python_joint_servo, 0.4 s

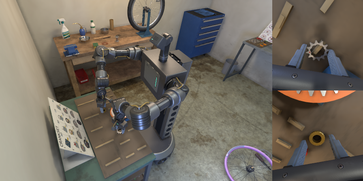R joints 104 4 -120 93 -60 13 34, 519 -59 897, 0 0 -100, 57 82 0, 53. L joints 102 24 -118 115 -65 1 27, 463 178 886, 0 -1 -100, 48 -88 1, 51. Torso joints 722. Base. Camera 673 812 1905, -34 -65 -68, -91 42 4
right.servo_j([1.823, 0.069, -2.095, 1.626, -1.053, 0.225, 0.589])
right.gripper.move(0.053)
left.servo_j([1.786, 0.418, -2.051, 2.003, -1.130, 0.019, 0.471])
left.gripper.move(0.051)
torso.move(0.722)
base.move(0.000, 0.000, 0.000)

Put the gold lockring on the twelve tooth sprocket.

right.servo_j([1.824, 0.070, -2.095, 1.627, -1.053, 0.225, 0.589])
left.servo_j([1.938, 0.386, -1.960, 2.063, -1.193, 0.188, 0.730])
left.gripper.move(0.038)
